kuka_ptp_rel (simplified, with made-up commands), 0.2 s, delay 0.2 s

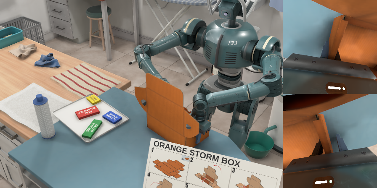R joints 80 28 -88 88 -103 91 -111, 497 -127 21, 2 -11 -99, -15 -98 11, 40. L joints 95 26 -108 82 -86 73 -134, 530 126 32, 5 0 -100, -15 -99 0, 9. Torso joints 481. Base. Camera 1574 720 1086, -63 -55 -55, -64 77 -4

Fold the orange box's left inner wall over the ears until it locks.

L: PTP_REL {A1 -0.20, A2 -0.31, A3 -0.28, A4 -0.31, A5 -0.17, A6 0.20, A7 0.01}
L: GRIP(8.9)
